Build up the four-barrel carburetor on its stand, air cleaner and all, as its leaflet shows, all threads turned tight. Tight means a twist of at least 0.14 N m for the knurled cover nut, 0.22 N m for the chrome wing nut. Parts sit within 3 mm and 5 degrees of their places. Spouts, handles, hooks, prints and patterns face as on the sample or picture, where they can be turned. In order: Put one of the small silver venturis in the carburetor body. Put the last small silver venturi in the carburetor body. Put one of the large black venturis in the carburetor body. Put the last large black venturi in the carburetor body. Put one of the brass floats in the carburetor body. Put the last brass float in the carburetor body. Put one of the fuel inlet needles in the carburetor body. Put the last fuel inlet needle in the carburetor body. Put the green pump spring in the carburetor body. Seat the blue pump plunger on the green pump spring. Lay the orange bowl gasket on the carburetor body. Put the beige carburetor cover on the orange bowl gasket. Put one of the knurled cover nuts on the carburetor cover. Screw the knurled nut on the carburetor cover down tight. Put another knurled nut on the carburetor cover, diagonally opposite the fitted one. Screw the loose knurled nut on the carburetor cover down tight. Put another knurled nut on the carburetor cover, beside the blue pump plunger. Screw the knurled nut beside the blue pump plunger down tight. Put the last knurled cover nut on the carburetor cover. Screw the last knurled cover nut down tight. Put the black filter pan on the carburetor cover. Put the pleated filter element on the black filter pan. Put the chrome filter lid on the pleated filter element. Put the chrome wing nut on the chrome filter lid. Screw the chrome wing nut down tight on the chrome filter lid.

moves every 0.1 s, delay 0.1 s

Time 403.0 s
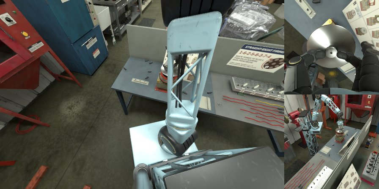C556 R559636407500600500586500550030t500471658i530598675m500525660r470594676e521507316

hold
R500499500
hold
R500500500
R501501500500500499500
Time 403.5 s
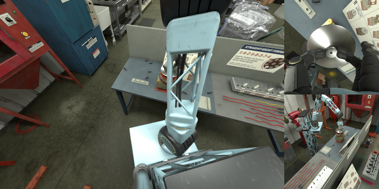C556 R559637408500600500586500550030t500471658i530598675m500525660r470594676e521507316

R501503500
R501504500
R501505500
R500505500
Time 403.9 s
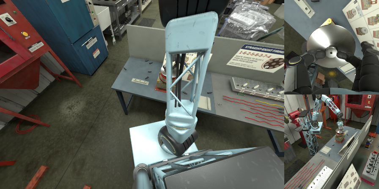C556 R560638408501600500586499550030t500471658i530598675m500525660r470594676e520508317

R500505500
R500505499
R500505499
R500506500
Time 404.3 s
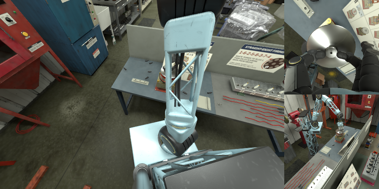C556 R560640408501600500586499550030t500471658i530598675m500525660r470594676e520508318

R500506500
R500505500
R500505500
R500505500
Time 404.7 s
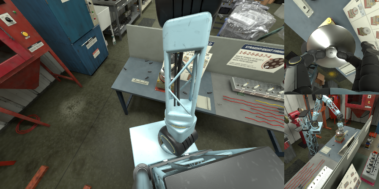C556 R559643408501600500586499550030t500471658i530598675m500525660r470594676e519509320

R500506500
R500504499
hold
hold
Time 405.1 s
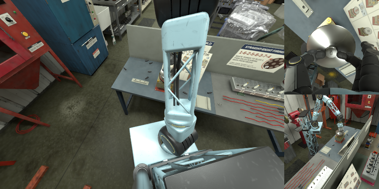C556 R559645408501600500586499550030t500471658i530598675m500525660r470594676e519510321

hold
Rt500503498m500495498
R500500500t500500501m500499500
Rt500499500m500501500
hold
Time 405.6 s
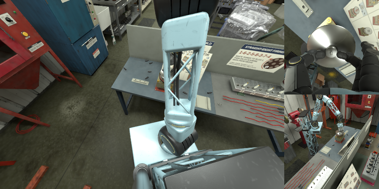C556 R559645408501600500586499550030t500471659i530598675m500524660r470594676e519510321

Rt500498500m500502500
Rt500496499i500513492m500505500r500514493
Rt500494499i500519488m500508500r500520489
Ri500519487r500522486
Ri500514490r500516489
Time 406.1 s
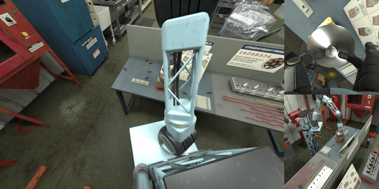C556 R559645407501600500586499550040t500467658i530611668m500530660r470608669e519510321

Ri500509492r500512491
Ri500507494r500508494
Rr500505496
Ri500503497
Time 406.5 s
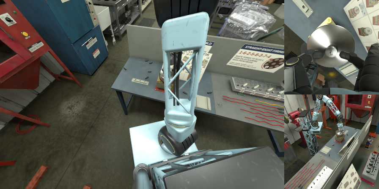C556 R559645407501600500586499550046t500464658i530621660m500533660r470624658e519510321

Ri500505496
hold
R500496500
R501490500i500501499
R507485497500501500500
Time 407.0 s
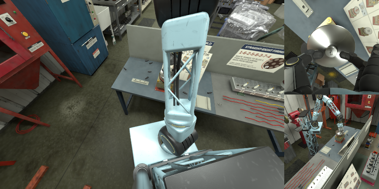C556 R559645407501600500586499550046t500464658i530625657m500533660r470625657e519510321

R518483492500503500500
R531488486500505500500t500498502m500503502
R543497481500507500500
R548507478500507499500t500498502
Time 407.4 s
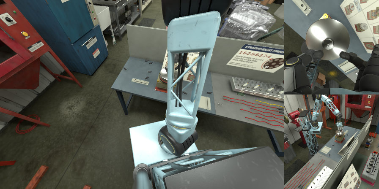C556 R566639405501600500588499547046t500464658i530625657m500534660r470625657e523507317

R550513478500508499500
R549516478500508499500e509504513
R548516479500508499500e509505516
R548517478500507499500e511506517
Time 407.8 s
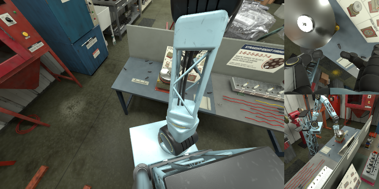C556 R588644394501600500593499536051t500462660i530625657m500536662r470625657e529508321

R548516477500508499500e514506518
R549517478500508499500e516507519
R548517479500508499500e518508521
R548517478500508499500e520510521
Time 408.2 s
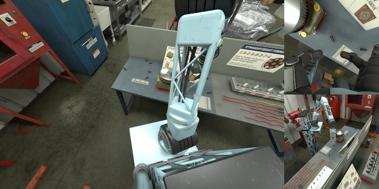C556 R606650386502600500596498527051t500462660i530625657m500536662r470625657e534510327

R548516478500508499500e522510521
R548516478501507498500e524511521
R548517479501507498500e527512521
R548517478500508499500
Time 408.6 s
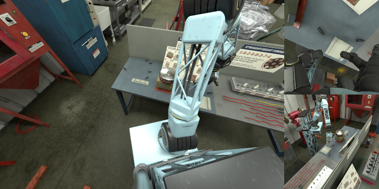C556 R625657377502600500599497516051t500462660i530625657m500536662r470625657e544515336

R549516478500508499500
R548517478500508499500
R548516479500508499500
R548517478500508499500
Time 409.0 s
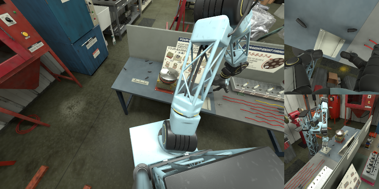C556 R645664368503600500600497505051t500462660i530625657m500536662r470625657e557521344

R548517478500508498500
R546518479500507498500
R543518480500507499500
R538519483501507499500
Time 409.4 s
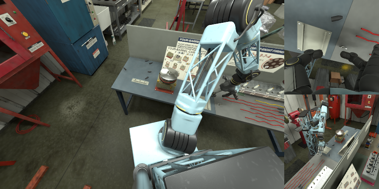C556 R664671359504600499600496494051t500462660i530625657m500536662r470625657e572529350

R529518486501505499500
R518515491
R509511496500501499500e508510506
R503507499
